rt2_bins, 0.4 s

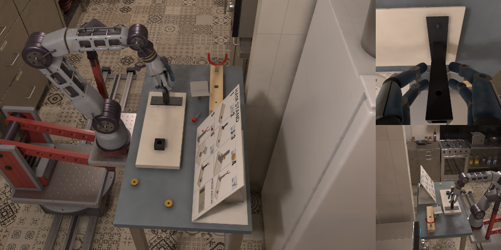R 602 25 133, 38 1 -92, -1 100 0, 39, tips 19 -28 146, 18 27 147, -18 27 147, -18 -27 147. Base. Camera 784 -1029 1121, -6 64 -76, 100 7 -2

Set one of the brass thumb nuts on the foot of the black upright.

0 90 119 155 126 128 123 178 128 128 128 128 128 128 128 128 128 128 128 128 128 128 128
